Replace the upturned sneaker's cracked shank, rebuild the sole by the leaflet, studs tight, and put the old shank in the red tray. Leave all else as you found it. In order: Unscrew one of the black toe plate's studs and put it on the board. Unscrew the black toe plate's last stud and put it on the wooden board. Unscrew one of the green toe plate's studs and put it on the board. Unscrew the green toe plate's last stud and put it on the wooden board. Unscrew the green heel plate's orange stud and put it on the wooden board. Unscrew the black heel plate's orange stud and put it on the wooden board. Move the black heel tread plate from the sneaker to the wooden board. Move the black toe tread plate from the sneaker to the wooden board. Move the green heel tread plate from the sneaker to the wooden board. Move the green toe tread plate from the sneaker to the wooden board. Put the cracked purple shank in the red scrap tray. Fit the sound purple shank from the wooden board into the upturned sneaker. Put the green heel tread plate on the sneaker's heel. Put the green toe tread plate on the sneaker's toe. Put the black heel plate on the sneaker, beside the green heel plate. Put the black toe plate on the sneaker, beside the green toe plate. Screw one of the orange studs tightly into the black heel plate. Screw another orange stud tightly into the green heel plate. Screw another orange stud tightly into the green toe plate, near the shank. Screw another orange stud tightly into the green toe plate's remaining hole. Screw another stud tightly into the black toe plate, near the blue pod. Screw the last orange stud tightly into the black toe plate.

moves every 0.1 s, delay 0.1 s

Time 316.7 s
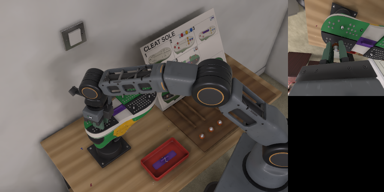C550 R460726403500600500540500592018e540654384

R500504501
R500506500
R500506500
hold
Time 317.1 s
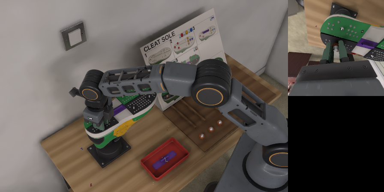C550 R460728403500600500540500592018e540655385

hold
R499501500500523500500
R499501500500546500500
R499501500500554500500
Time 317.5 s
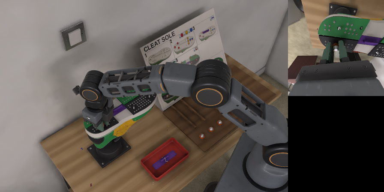C550 R460728403500600500561500579018e540655385

R500501501500555500500
R500501501499555500500
R500501501499555500500
R500501501500556500500
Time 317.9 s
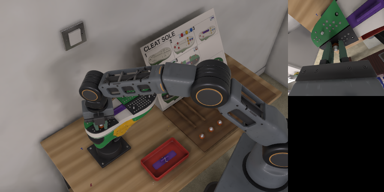C550 R460728403500600500600500508018e540655385

R500501501500555500500
R500501500499555500500
R500501500499555500500
R500501500500555500500
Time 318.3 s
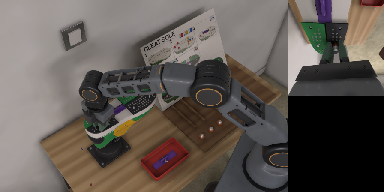C550 R460728403500600500572500430018e540655385

R500501500500555500500
R500501500499555500500
R500501500499554500500
R500501500500555500500
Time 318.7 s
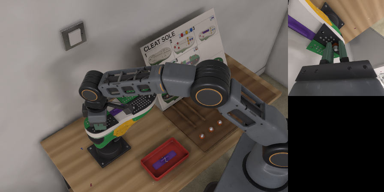C550 R460728403500600500495500400018e540655385

R500501500500555500500
R500501500499555500500
R500501500499555500500
R500501500500555500500
